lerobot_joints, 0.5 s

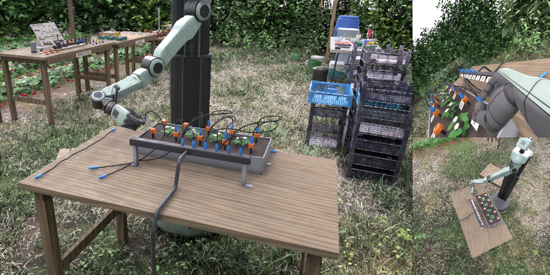R joints 61 42 32 65 -103 -36, 511 -326 919, 2 91 -40, 100 -3 -3, 0, tips 26 43 129, 25 66 130, 8 54 76, -13 52 68. Torso joints 685. Base. Camera 2140 -416 1507, -90 21 -38, 22 98 3
{"j1.pos": 60.6, "j2.pos": 42.4, "j3.pos": 32.1, "j4.pos": 65.0, "j5.pos": -102.6, "j6.pos": -35.6, "grip.pos": 0, "thumb_x.pos": 26.1, "thumb_y.pos": 42.7, "thumb_z.pos": 128.7, "index_x.pos": 24.8, "index_y.pos": 66.0, "index_z.pos": 130.3, "middle_x.pos": 8.1, "middle_y.pos": 53.9, "middle_z.pos": 76.1, "ring_x.pos": -13.4, "ring_y.pos": 52.1, "ring_z.pos": 67.8, "t1.pos": 684.6, "forward.pos": 0.0, "left.pos": 0.0, "turn_left.pos": 0.0}

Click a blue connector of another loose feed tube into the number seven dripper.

{"j1.pos": 59.3, "j2.pos": 30.6, "j3.pos": 50.0, "j4.pos": 71.1, "j5.pos": -99.2, "j6.pos": -27.7, "grip.pos": 0, "thumb_x.pos": 28.2, "thumb_y.pos": 65.1, "thumb_z.pos": 116.1, "index_x.pos": 30.6, "index_y.pos": 44.3, "index_z.pos": 113.8, "middle_x.pos": 8.1, "middle_y.pos": 54.0, "middle_z.pos": 76.5, "ring_x.pos": -13.4, "ring_y.pos": 51.9, "ring_z.pos": 68.1, "t1.pos": 684.7, "forward.pos": 0.0, "left.pos": 0.0, "turn_left.pos": 0.0}
